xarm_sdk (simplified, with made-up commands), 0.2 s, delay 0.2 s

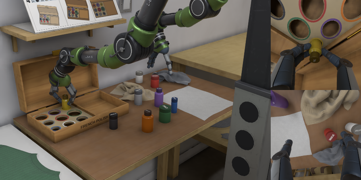R 600 -221 945, 0 0 -100, 100 0 0, 126, tips 0 -75 146, 12 74 147, -12 74 147. L 658 293 894, 13 -21 -97, 76 64 -4, 25, tips 0 21 144, 12 -20 146, -12 -21 146. Base. Camera -589 949 1527, 70 -60 -39, -64 -77 1
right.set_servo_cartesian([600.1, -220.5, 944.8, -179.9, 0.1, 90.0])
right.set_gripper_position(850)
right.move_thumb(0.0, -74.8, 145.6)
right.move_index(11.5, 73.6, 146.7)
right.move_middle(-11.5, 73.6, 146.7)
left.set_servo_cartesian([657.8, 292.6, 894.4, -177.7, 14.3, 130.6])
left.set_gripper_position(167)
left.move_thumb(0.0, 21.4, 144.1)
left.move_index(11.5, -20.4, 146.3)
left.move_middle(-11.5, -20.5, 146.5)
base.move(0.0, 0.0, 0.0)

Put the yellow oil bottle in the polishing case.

right.set_servo_cartesian([600.1, -220.7, 944.9, -179.9, 0.1, 90.0])
left.set_servo_cartesian([658.3, 292.5, 881.9, -177.8, 14.3, 130.6])
left.set_gripper_position(68)
left.move_thumb(0.0, 9.8, 140.6)
left.move_index(11.5, -8.9, 142.7)
left.move_middle(-11.5, -8.6, 143.1)
